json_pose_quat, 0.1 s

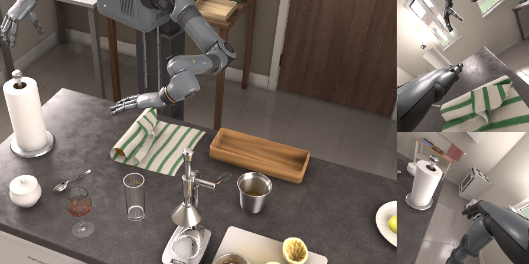R 547 -35 255, 0 0 -100, 99 -11 0, 96, tips 17 -13 122, 29 106 123, 6 107 125, -18 107 121. L 475 442 88, 9 -17 -98, -46 86 -20, 28, tips 57 -103 74, 33 -143 96, 6 -154 101, -22 -144 97. Camera 1460 1380 1149, -63 -45 -63, -61 79 3
{"right": {"position": [0.547, -0.035, 0.255], "rotation": [0.001, 0.744, 0.668, 0.001], "gripper": 0.096, "thumb": [0.017, -0.013, 0.122], "index": [0.029, 0.106, 0.123], "middle": [0.006, 0.107, 0.125], "ring": [-0.018, 0.107, 0.121]}, "left": {"position": [0.475, 0.442, 0.088], "rotation": [0.024, -0.243, 0.965, -0.096], "gripper": 0.028, "thumb": [0.057, -0.103, 0.074], "index": [0.033, -0.143, 0.096], "middle": [0.006, -0.154, 0.101], "ring": [-0.022, -0.144, 0.097]}}

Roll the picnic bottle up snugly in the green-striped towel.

{"left": {"position": [0.477, 0.414, 0.061], "rotation": [0.035, -0.286, 0.948, -0.137], "gripper": 0.027, "thumb": [0.058, -0.103, 0.074], "index": [0.034, -0.142, 0.097], "middle": [0.006, -0.154, 0.100]}}
